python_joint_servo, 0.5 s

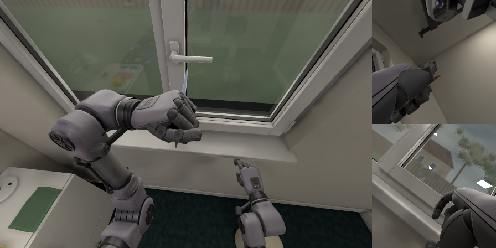R joints -21 0 130 0 -27 0, 458 -270 302, 70 0 -71, 71 0 70, 22, tips 15 21 108, 23 72 110, 5 43 74, -11 40 66, -27 38 59. L joints 48 -14 120 100 -94 -7, 366 -54 708, -34 -80 -50, 15 47 -87, 0, tips 54 -100 77, 22 -46 56, 5 -45 53, -12 -42 47, -28 -43 49. Torso joints 548. Base. Head -6 50. Camera 237 -8 917, 64 -7 -77, -11 -99 0
right.servo_j([-0.368, -0.005, 2.260, 0.003, -0.465, -0.008])
right.gripper.move(0.022)
right.move_thumb(0.015, 0.021, 0.108)
right.move_index(0.023, 0.072, 0.110)
right.move_middle(0.005, 0.043, 0.074)
right.move_ring(-0.011, 0.040, 0.066)
right.move_little(-0.027, 0.038, 0.059)
left.servo_j([0.841, -0.250, 2.090, 1.748, -1.642, -0.117])
left.gripper.move(0.000)
left.move_thumb(0.054, -0.100, 0.077)
left.move_index(0.022, -0.046, 0.056)
left.move_middle(0.005, -0.045, 0.053)
left.move_ring(-0.012, -0.042, 0.047)
left.move_little(-0.028, -0.043, 0.049)
torso.move(0.548)
base.move(0.000, 0.000, 0.000)
head.move(-0.105, 0.873)

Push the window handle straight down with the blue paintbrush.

right.servo_j([-0.368, -0.004, 2.261, 0.005, -0.466, -0.008])
right.move_index(0.023, 0.071, 0.110)
right.move_middle(0.005, 0.044, 0.073)
right.move_ring(-0.012, 0.040, 0.065)
left.servo_j([1.031, -0.345, 1.728, 1.651, -1.659, -0.278])
left.move_thumb(0.055, -0.099, 0.078)
left.move_index(0.022, -0.048, 0.056)
left.move_middle(0.005, -0.047, 0.053)
left.move_ring(-0.012, -0.043, 0.046)
left.move_little(-0.028, -0.044, 0.049)
head.move(-0.104, 0.873)
